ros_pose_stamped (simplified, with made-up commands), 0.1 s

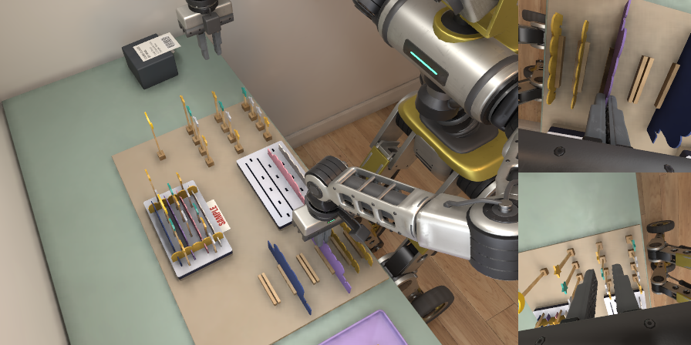R 398 -361 216, 0 0 -100, -100 1 0, 20. L 394 107 60, 0 0 -100, 100 -1 0, 2. Base. Camera 684 481 920, -24 -55 -80, -88 47 -6
right_pose: {position: {x: 0.3983, y: -0.3613, z: 0.2157}, orientation: {x: -0.704, y: 0.710, z: 0.002, w: 0.002}}
right_gripper: {position: 0.0204}
left_pose: {position: {x: 0.3938, y: 0.1067, z: 0.0604}, orientation: {x: 0.710, y: 0.704, z: 0.000, w: 0.003}}
left_gripper: {position: 0.0016}
base: {forward: 0.0000, left: 0.0000, turn_left: 0.000}

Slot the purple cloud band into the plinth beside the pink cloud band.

left_pose: {position: {x: 0.3938, y: 0.1068, z: 0.0639}, orientation: {x: 0.710, y: 0.705, z: 0.000, w: 0.003}}
left_gripper: {position: 0.0003}
